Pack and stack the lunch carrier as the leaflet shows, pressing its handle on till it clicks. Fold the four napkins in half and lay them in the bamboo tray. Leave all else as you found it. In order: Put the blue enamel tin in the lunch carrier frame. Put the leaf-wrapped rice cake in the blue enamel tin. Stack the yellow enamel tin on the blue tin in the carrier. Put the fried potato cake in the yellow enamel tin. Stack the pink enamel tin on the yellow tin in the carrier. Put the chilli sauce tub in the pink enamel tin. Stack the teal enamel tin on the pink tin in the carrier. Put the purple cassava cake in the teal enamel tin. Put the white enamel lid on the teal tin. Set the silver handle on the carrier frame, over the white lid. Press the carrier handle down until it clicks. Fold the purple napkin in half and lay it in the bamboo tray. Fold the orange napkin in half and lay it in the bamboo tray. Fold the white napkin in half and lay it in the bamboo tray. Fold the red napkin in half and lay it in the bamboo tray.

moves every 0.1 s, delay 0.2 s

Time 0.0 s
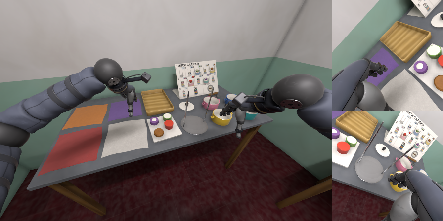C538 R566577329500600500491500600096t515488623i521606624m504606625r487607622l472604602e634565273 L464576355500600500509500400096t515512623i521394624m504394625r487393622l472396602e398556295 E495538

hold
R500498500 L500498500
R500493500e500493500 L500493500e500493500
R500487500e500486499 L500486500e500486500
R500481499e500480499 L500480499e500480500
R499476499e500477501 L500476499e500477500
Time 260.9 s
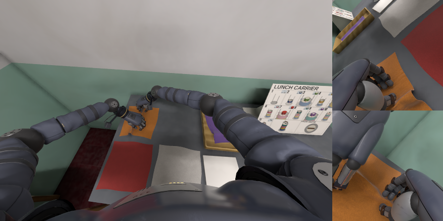C554 R463661365497600500402497518014t516532623i521562625m504562625r488556622l473559609e549587319 L458661330500600500402501518016t515468624i521438625m504437625r488435622l472433610e392585279 E491554

L499494500500500499500i500494500
L498489501500500498500t500506500i500495500m500495500r500496500l500495500
L498487500t500503500i500498500m500497500r500496500
L496487500t500504500i500497500m500496500r500494499l500495500
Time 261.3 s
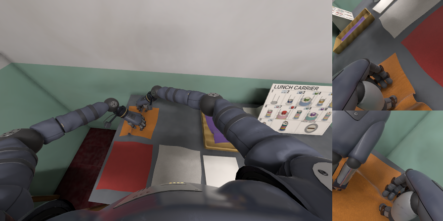C554 R463661365497600500402497518014t516532623i521562625m504562625r488556622l473559609e549587319 L458660330501600500402501518026t515473624i521432625m504433625r488434622l472432609e391585279 E491554

L492490501
L490494502t500505500i500495500m500495500r500495500l500495500
L489497501t500502500i500498500m500497500r500498500l500497500
L490501500t500506500i500495500m500494500r500495500l501494500e496496498
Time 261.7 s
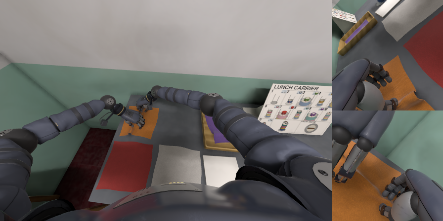C554 R463661365497600500402497518014t516532623i521562625m504562625r488556622l473559609e549587319 L456654330502600500402502518035t515478624i521428625m504428625r487427621l472426609e388582277 E491554

L491504499t500503500i500498500m500498500r500498500l501498500
L494508499t500506500i500495500m500495500r500494500l500495500
L497511498r500496500
L499512498l500497500
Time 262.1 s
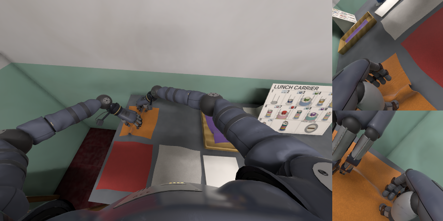C554 R463661365497600500402497518014t516532623i521562625m504562625r488556622l473559609e549587319 L452654331502600500402502518045t515483624i521424625m504423625r487423621l473421609e387581276 E491554

L500511499500500501500
L500509500
L500506500
L500503500
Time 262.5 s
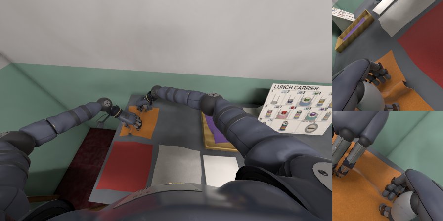C554 R463661365497600500402497518014t516532623i521562625m504562625r488556622l473559609e549587319 L451659330502600500402502518051t515487624i521420625m504420625r487419621l472417609e388584276 E491554

L501502500t500502500i500498500m500498500r500498500l500498500
Lt500503500i500497500
L500502500m500497500
Lt500505500i500496500m500495500r500497500l500497500
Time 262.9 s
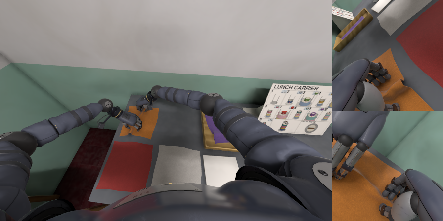C554 R463661365497600500402497518014t516532623i521562625m504562625r488556622l473559609e549587319 L451661330501600500402501518052t515487624i521420625m504420625r487419621l472417609e388584276 E491554

Lt500506500m500494500
Lt500507501m500495500
hold
Lt500507500m500499500
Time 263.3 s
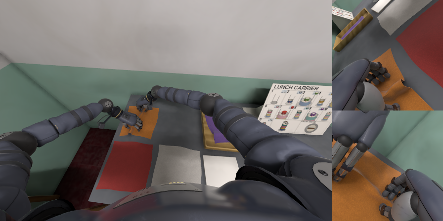C554 R463661365497600500402497518014t516533623i521562625m504562625r488556622l473559609e549587319 L451661330501600500402501518058t515488624i521416625m504415625r487416621l472413609e388584276 E491554

Lt500509500i500498500r500497500l500498500
Lt500510499
Lt500510499i500497500m500499500r500497500l500498500
Lt500511499i500497500m500498500r500497500l500498499
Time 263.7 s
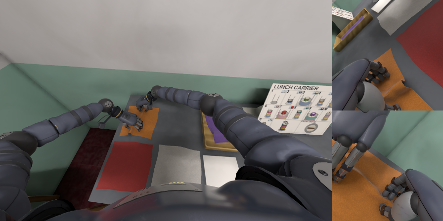C554 R463661365497600500402497518014t516532623i521562625m504562625r488556622l473559609e549587319 L451661330501600500402501518062t515490625i521415625m504413625r487414621l472412609e388584276 E491554

Lt500509499i500497500m500497500r500497500
Lt500507499i500497500m500495500r500496500l500496498
Lt500506500i500496500m500494501r500496500l500494498
Lt500500501i500496500m500493501r500496500l499493498
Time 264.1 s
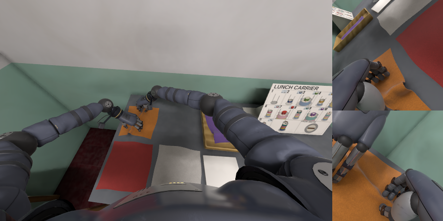C554 R463661365497600500402497518014t516532623i521562625m504562625r488556622l473559609e549587319 L451661330501600500402501518076t515502624i521411625m504411625r487410621l473412609e388584276 E491554

Lt500497501i500497500m500491501r500497500l499494498
Li500497500m500489500r500497500l500496498
Lt500498501i499496500m500488500r500497500l500496498
Lt500501500i499496500m500489499r500496500l500496498
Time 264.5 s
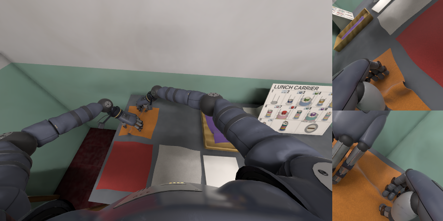C554 R463661365497600500402497518015t515532623i521562625m504562625r488556622l473559609e549587319 L451661330502600500402502518082t515505624i522406625m504409625r487406621l472406607e388584276 E491554

Li500497500m500492499r500496500
Lt500503500i500497500m500495499r500496500l500498499
Lt501504500i500497500m500501500r500496500l500497499
Lt501505499i500497500
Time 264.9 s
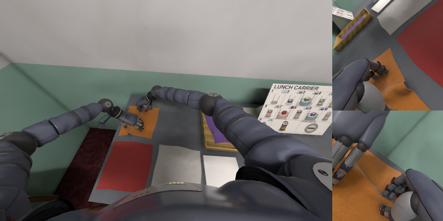C554 R463661365497600500402497518014t516532623i521562625m504562625r488556622l473559609e549587319 L451661330501600500402501518091t515505624i521402625m504395625r487401622l472401605e388584276 E491554

Lt501507498i500497500m500502501r500497500l500497499
Lt500508497i500497499m500499500r500497500l500497499
Lt500506498
Lm500499500
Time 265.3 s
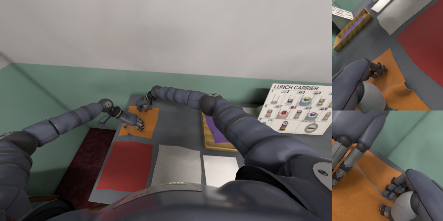C554 R463661365497600500402497518014t516532623i521562625m504562625r488556622l473559609e549587319 L451661330501600500402501518096t515509624i521397625m504396625r487397622l472399604e388584276 E491554

Lt500499501m500500501
Lt500497501
hold
hold
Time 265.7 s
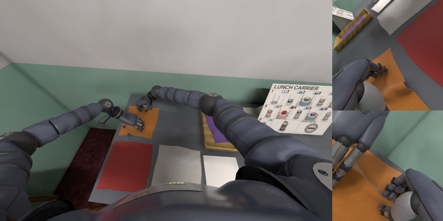C554 R463661365497600500402497518015t516532623i521562625m504562625r488556622l473559609e549587319 L451661330502600500402502518096t515514622i521398625m504395625r487395622l472398603e388585276 E491554

hold
hold
hold
hold
Lm501499500
Lt500499500
hold
hold
hold
hold
hold
Lm500499500
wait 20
Lm500500499
hold
hold
hold
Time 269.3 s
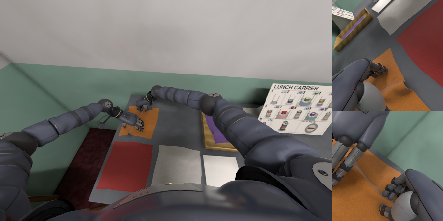C554 R463661365497600500402497518015t516532623i521562625m504562625r488556622l473559609e549587319 L451661330502600500402502518096t515511623i521397625m504395625r487395622l472398603e388585276 E491554

Lm501500501
hold
hold
hold
hold
Lm500499500
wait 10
Lt500497500
Lt501496501m501499501
hold
hold
hold
Lt500499500
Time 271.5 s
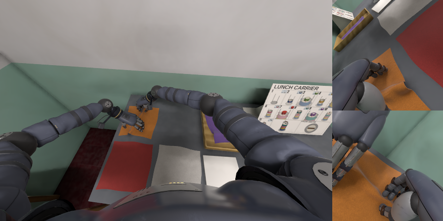C554 R463661365497600500402497518015t516532623i521562625m504562625r488556622l473559609e549587319 L451661330502600500402502518096t516508623i521397625m504395626r487395622l472398603e388584276 E491554

Lm501499500
hold
Lm500499499
hold
hold
hold
hold
hold
Lm501499500
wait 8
Lm500500501
hold
hold
Lt500501500
Lt500503500
hold
Lt500503499
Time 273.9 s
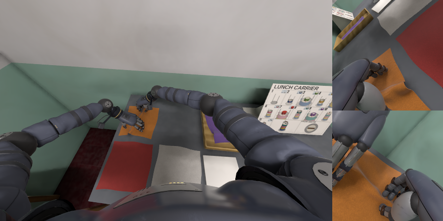C554 R463661365497600500402497518015t516532623i521562625m504562625r488556622l473559609e549587319 L451661330502600500402502518096t516508623i521397625m504395626r487395622l472398603e388584276 E491554

L500501500500501500500m500499500
L499501500500501498500t500503498m500499499
L498500500499500497500t499501500
L497500501499500497500
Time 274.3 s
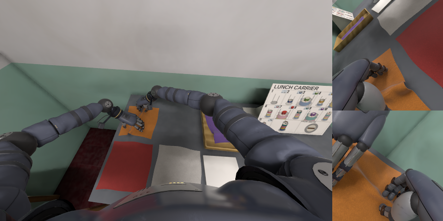C554 R463661365497600500402497518014t516532623i521562625m504562625r488556622l473559609e549587319 L451661330502600500402502518096t516510623i521397625m504395626r487395622l472398603e388585276 E491554

L496500501
L495501501
L495501502t500501499
L495501502
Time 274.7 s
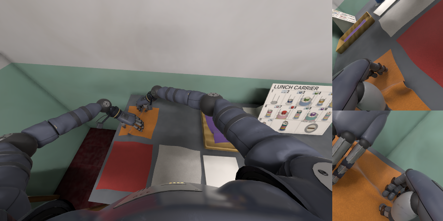C554 R463661365497600501402497518014t516532623i521562625m504562625r488556622l473559609e549587319 L450660330506600499402506519096t515510624i521397625m504394625r487395622l472398603e388585275 E491554

L494502502
L494501502
L494501501t500503499
L494501501t501502499
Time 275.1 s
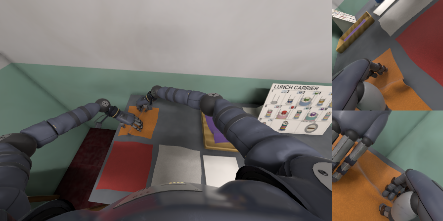C554 R463661365497600500402497518014t516532623i521562625m504562625r488556622l473559609e549587319 L448660330506600499402506519096t515507623i521397625m504394625r487395622l472398603e388585275 E491554

L496501501t501500500
Lt501499501
hold
hold
